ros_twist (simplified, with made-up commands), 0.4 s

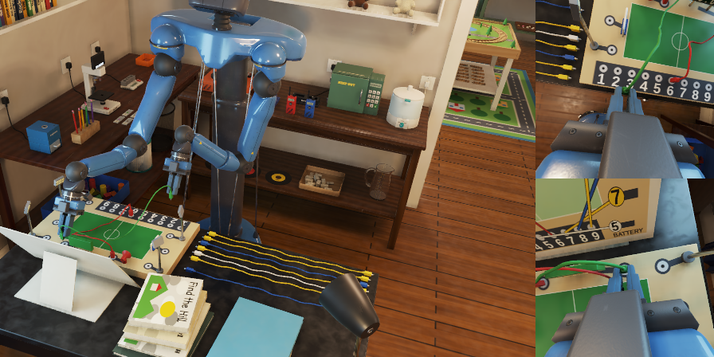R 743 -311 77, 53 1 -85, 1 -100 0, 12. L 446 -28 145, 53 0 -85, 0 -100 0, 12. Base. Camera 1933 716 1306, -81 -20 -55, -29 95 8

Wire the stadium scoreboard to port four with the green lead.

right_twist: {linear: {x: -0.001, y: 0.005, z: -0.030}, angular: {x: 0.00, y: 0.00, z: 0.00}}
right_gripper: {position: 0.000}
left_twist: {linear: {x: 0.000, y: 0.000, z: 0.000}, angular: {x: 0.00, y: 0.00, z: 0.00}}
left_gripper: {position: 0.000}
cmd_vel: {linear: {x: 0.000, y: 0.000}, angular: {z: 0.000}}
